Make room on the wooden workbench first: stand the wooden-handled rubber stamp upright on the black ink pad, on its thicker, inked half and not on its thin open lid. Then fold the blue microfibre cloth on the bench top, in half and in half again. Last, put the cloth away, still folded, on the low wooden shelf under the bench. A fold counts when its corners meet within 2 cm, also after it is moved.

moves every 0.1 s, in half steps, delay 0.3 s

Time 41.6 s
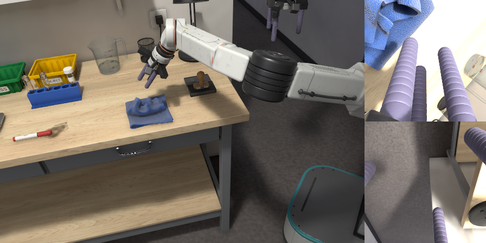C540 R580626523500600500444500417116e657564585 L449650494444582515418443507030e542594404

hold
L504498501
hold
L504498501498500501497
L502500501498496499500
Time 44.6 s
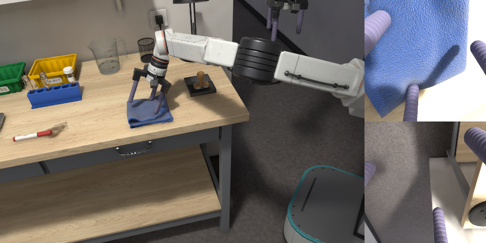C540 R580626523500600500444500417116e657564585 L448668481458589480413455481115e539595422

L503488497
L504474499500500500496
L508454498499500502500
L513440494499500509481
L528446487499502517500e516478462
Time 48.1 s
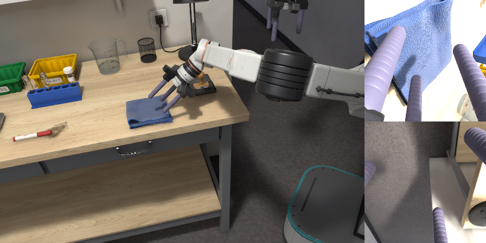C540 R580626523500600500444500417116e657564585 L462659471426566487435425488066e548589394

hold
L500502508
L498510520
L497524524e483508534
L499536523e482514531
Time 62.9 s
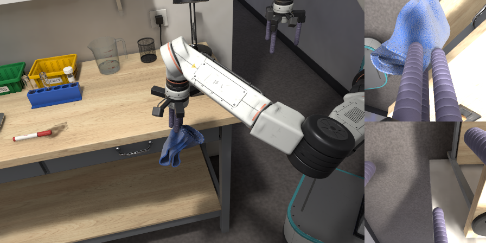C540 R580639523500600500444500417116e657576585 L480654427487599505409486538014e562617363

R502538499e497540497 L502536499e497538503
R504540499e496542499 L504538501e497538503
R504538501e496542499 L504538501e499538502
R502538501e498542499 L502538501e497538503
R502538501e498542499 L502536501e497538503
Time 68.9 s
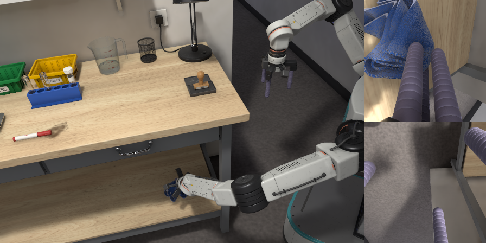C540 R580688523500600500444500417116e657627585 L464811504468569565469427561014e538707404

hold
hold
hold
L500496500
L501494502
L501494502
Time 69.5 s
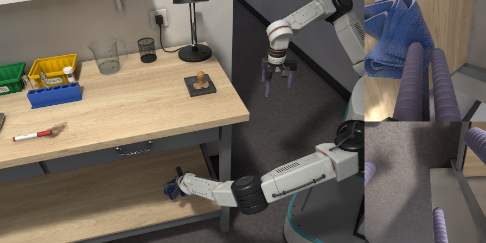C540 R580688523500600500444500417116e657627585 L464812506468568566470427561014e538710405

hold
hold
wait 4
L503506495
L503518489
L502534480
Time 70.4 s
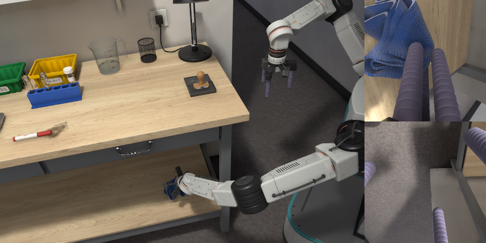C540 R580688523500600500444500417116e657627585 L464811506468568566470427561014e538710405

L502544472
L504546465
L503542461
L502538460
L502536460
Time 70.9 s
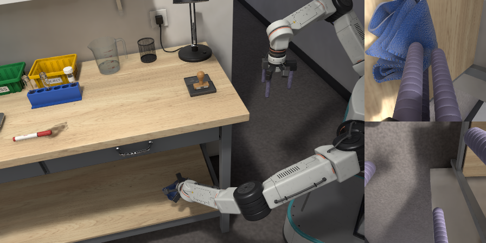C540 R580688523500600500444500417116e657627585 L464820501468568566470427561014e540717403

L501532462
L502530466
L503524476
L504516486498500501500
L504510493
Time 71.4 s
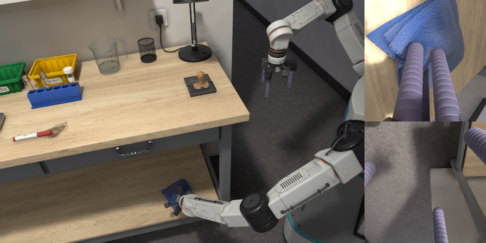C540 R580688523500600500444500417116e657627585 L464831490468568566470427561014e546728399

hold
hold
hold
hold
hold
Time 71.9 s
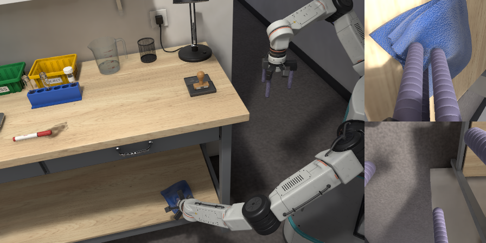C540 R581688523500600500444500417116e657627585 L464834488467568566470426560013e548731398

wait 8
L502500499498502501513
L501496502498502501526
L499496502
L499494504498500501535
L502496506
L504500505498502499514
L502498508
L504500507
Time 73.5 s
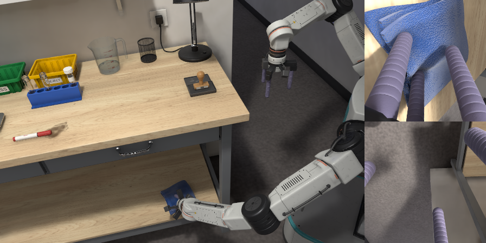C540 R581688523500600500444500417116e657627585 L463832488467567566470426560052e547730398

hold
hold
hold
hold
hold
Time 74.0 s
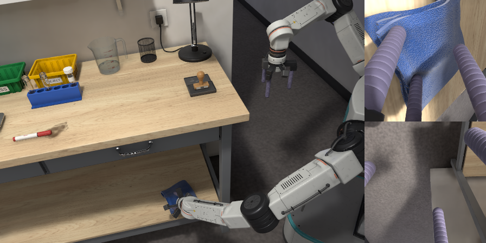C540 R581688523500600500444500417116e657627585 L463831489468568566470427561066e546729399

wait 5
L504500505501500502507
L504500505501500502519
L502498508
L503496510500500500530
L507500508
L506500506498500501500
L504490505
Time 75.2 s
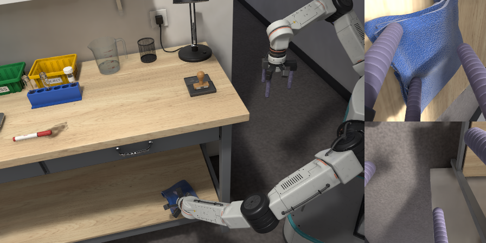C540 R581688523500600500444500417116e657627585 L463831490467568566470426561084e546729399

L501478502498500501483
L485464492
L470458484501500502473
L468468483
L477482486500500500500
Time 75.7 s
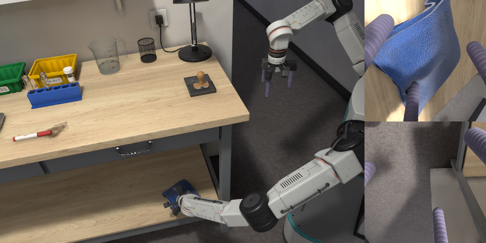C540 R580689523500600500444500417116e657627585 L463828491468568566470427561097e545726399

L488490493
hold
L502496501
hold
L500496500500500500523
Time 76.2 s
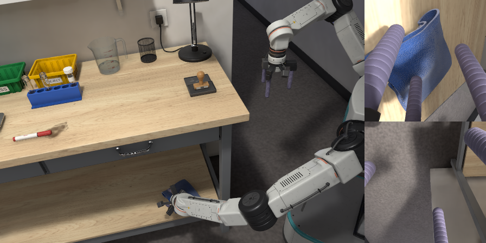C540 R580688523500600500444500417116e657627585 L457822487468568566470427561070e544724398

L496492495
L495486489500500500540
L492484486500500500537
L493486490
L496492493
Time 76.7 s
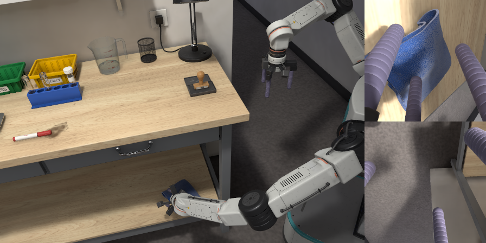C540 R580688523500600500444500417116e657627585 L456822487468568566470427561079e544724398

hold
hold
hold
hold
hold
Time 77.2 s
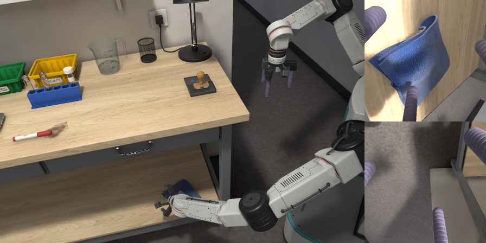C540 R580688523500600500444500417116e657627585 L455820484468568566470427561116e544723397

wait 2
L507496489500498500500
L511496476503494497500
L519496452506490494500
L528498435510488491500
L534508421512484486500
L536522418514482485500
L528548433514482485500
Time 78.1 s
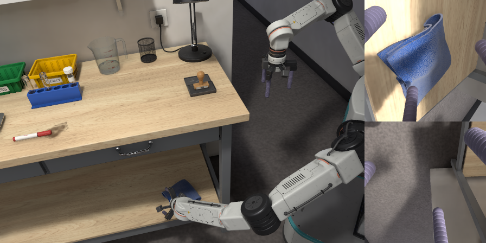C540 R580688523500600500444500417116e657627585 L457820479467568566465426558116e546721391

L520570454513484488500
L512580471511486488500
L509574481508488491500
L505552490505492496500
L505530494501496498500
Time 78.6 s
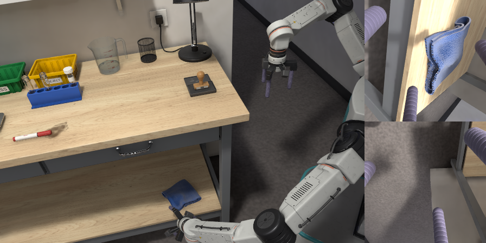C540 R581688523500600500444500417116e657627585 L465830460465564569447426542116e555728380

L501512498
L500502500500498500500
hold
hold
hold
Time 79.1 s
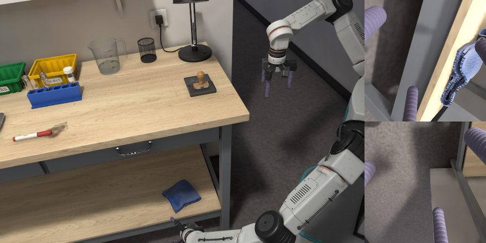C540 R580688523500600500444500417116e657627585 L466843457464563569441427535116e557738386

hold
L504484501499504502500
L509468501495506506490
L514444504492510509500e504466459
L521426513489516512482e501450454
L523424528488518514500e491442465
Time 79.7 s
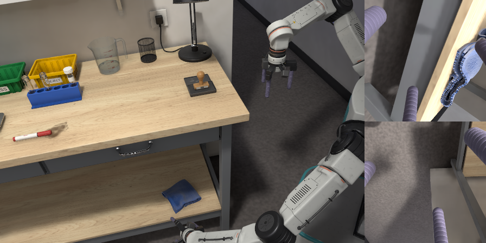C540 R580689523500600500444500417116e657627585 L466843457464562569442427536116e557737385

L525430547488516514495
L526448563489516512500
L521468577493514511500
L520482586492512509494e474490533
L521488588492510507500e469492543
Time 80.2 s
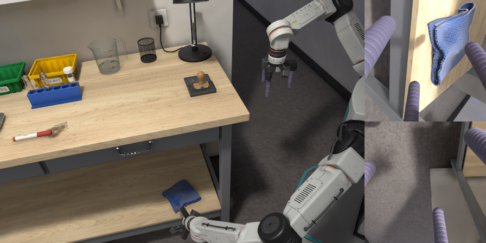C540 R581688523500600500444500417116e657627585 L471825463465565567456425550092e556723375

L521490590494508508496e464488553
L519502584494508508500e462488562
L516518574494508506500e461490572
L512532553495506506500
L504540522
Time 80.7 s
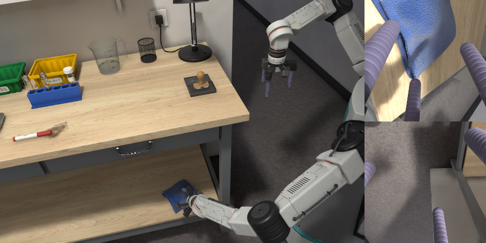C540 R580688523500600500444500417116e657627585 L477821486467567566468426559082e548717384

L503536503
L502524499500500500487
L503512497
L505508494500500500473
L505506494
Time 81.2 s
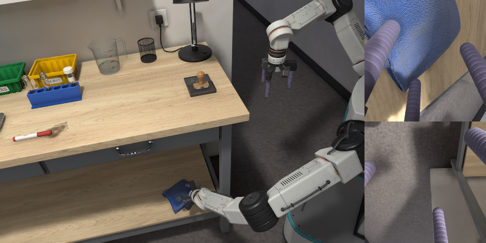C540 R580688523500600500444500417116e657627585 L479829497467568565473427563082e545722395

L505504494500500500487
L505504494
L505506494499500498486
L506506494
L506504494500500500490
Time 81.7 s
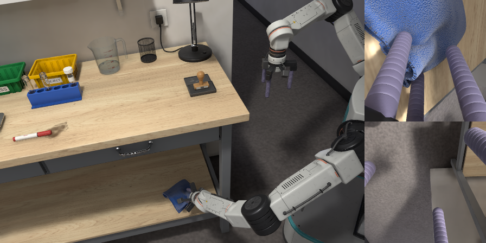C540 R581688523500600500444500417116e657627585 L479832496467568566473427563041e546726394

L506506494500500500490
L505508494500500500490
L505508494498500501490
L506508494498500499490
hold
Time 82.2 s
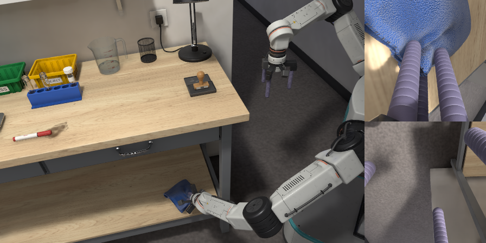C540 R581688523500600500444500417116e657627585 L480833495467568566473426562021e548727393

L505506496499500498491
L505498496499500498491
L507488496499500496491
L506480498500500494500
L502474501
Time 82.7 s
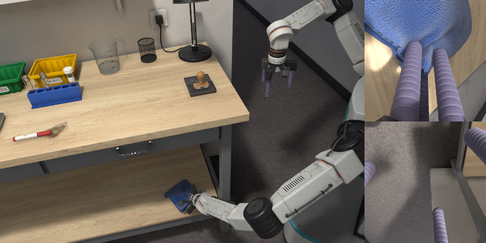C540 R581688523500600500444500417116e657627585 L480834495466567566473426562018e548728393

L502478501
hold
L502496499
hold
hold
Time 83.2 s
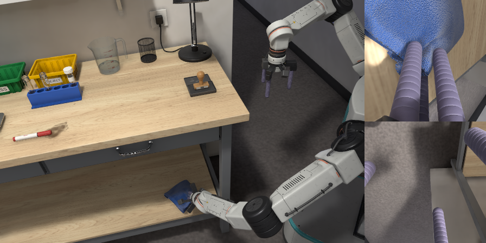C540 R580688523500600500444500417116e657627585 L481829494468568566471427562018e547723392

hold
L502486501
L502472499499500498500
L500450500e488458493
L501436498498502499500e490450486
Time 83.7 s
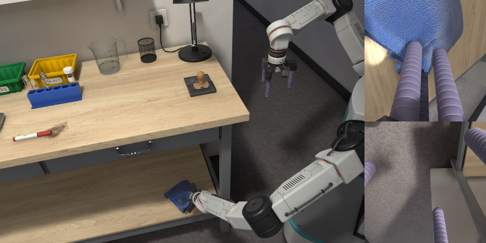C540 R580688523500600500444500417116e657627585 L481829494468568566471427562018e547723391

L503424497e496450478
L504418499497500497500e502456472
L498416499495500497500e504462474
L490414501495500497500
L471422509
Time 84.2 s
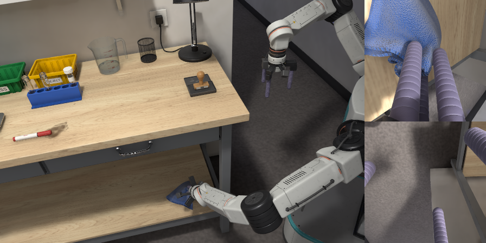C540 R580688523500600500444500417116e657627585 L480814493469569565471428563018e544711388

L448442516
L429460522
L420474524
L421482522
L427484520e482528558
